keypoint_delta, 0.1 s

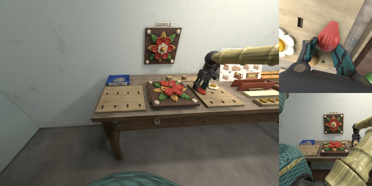R 479 413 620, 1 100 0, -100 1 -7, 57. Camera 406, 0 60 80, 100 0 0

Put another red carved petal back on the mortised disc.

R500500501484501498514500500
